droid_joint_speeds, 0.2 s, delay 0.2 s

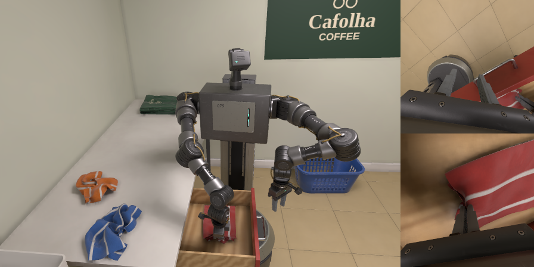R joints 78 -13 -126 51 -63 24 63, 490 -6 686, -26 -3 -96, -96 -9 26, 4. L joints 91 37 -117 133 -70 -17 52, 362 251 802, 0 0 -100, 76 -65 0, 46. Torso joints 696. Base. Camera 1415 173 1723, -86 -23 -46, -24 97 -4

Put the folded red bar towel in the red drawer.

[-0.01, -0.02, 0.01, -0.07, -0.03, 0.01, -0.05, 0.77, 0.00, 0.00, 0.00, 0.01, 0.00, 0.00, 0.01, 0.58, 0.000, 0.000, 0.000, 0.00]
